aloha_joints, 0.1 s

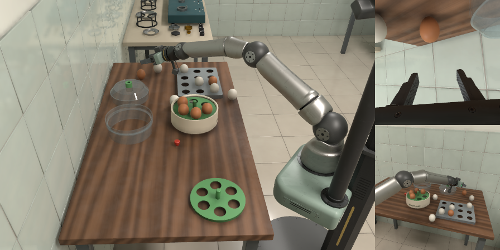R joints 7 58 11 52 37 7 132, 935 -6 132, 91 12 -40, -13 99 0, 62. Torso joints 404. Base. Camera -155 1086 872, 49 -64 -60, -79 -61 0
[0.129, 1.010, 0.191, 0.905, 0.638, 0.125, 2.298, 0.57, 0.404, 0.000, 0.000, 0.000]

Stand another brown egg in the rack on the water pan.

[0.195, 1.114, 0.374, 0.883, 0.602, -0.033, 2.187, 0.57, 0.404, 0.000, 0.000, 0.000]
